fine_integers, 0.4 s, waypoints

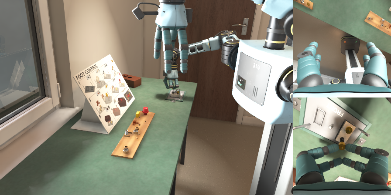R 242 -613 51, 3 1 -100, -11 99 0, 11, tips 19 -14 109, 19 14 109, -19 7 108, -19 -7 108. L 468 186 452, 0 0 -100, 0 -100 0, 112, tips 19 66 131, 19 -66 131, -19 -66 131, -19 66 131. Base. Camera 629 797 617, -16 -91 -39, -99 16 2
24155,-61280,5085,-1689,31019,75,1146,1857,-1378,10864,1857,1388,10903,-1857,676,10801,-1857,-662,10805,46822,18630,45228,-31401,6,37,11170,1856,6610,13105,1857,-6607,13104,-1857,-6608,13104,-1857,6613,13102,0,0,0

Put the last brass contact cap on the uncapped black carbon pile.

24124,-61240,4392,-1760,31067,-25,763,1857,-1288,10738,1857,1104,10725,-1857,539,10719,-1857,-538,10692,46818,18643,45235,-31412,5,14,11170,1856,6610,13105,1857,-6607,13105,-1857,-6608,13104,-1857,6613,13102,16,9,1
